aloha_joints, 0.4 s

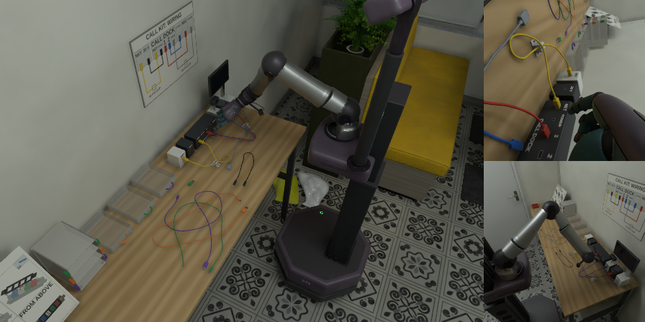R joints -15 60 -35 97 -68 -68 -10, 635 36 923, 66 3 -75, 0 100 5, 71, tips 15 -12 123, 15 105 123, 7 43 74, -10 40 66, -21 39 60. Torso joints 764. Base. Camera -123 1251 2112, 32 -62 -72, -88 -47 0
[-0.259, 1.052, -0.603, 1.685, -1.188, -1.184, -0.175, 0.74, 0.015, -0.012, 0.123, 0.015, 0.105, 0.123, 0.007, 0.043, 0.074, -0.010, 0.040, 0.066, -0.021, 0.039, 0.060, 0.764, 0.000, 0.000, 0.000]

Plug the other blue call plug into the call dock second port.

[-0.247, 1.076, -0.606, 1.637, -1.235, -1.201, -0.142, 0.46, 0.015, 0.006, 0.125, 0.015, 0.086, 0.125, 0.007, 0.043, 0.074, -0.010, 0.040, 0.066, -0.021, 0.039, 0.060, 0.764, 0.000, 0.000, 0.000]
